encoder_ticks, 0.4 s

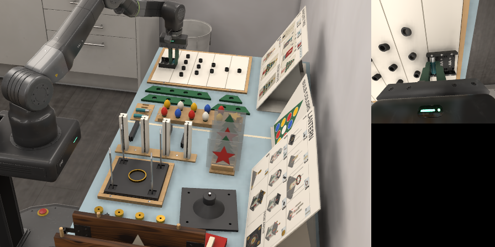R joints -66 69 40 0 71 156, 408 624 28, 0 1 -100, -100 0 0, 13. Torso joints 433. Base. Camera 764 -1254 1041, -13 81 -57, 98 17 2
1297,2831,2501,2049,2855,3824,13,433,0,0,2048

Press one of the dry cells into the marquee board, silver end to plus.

1297,2830,2500,2049,2858,3824,28,433,0,0,2048
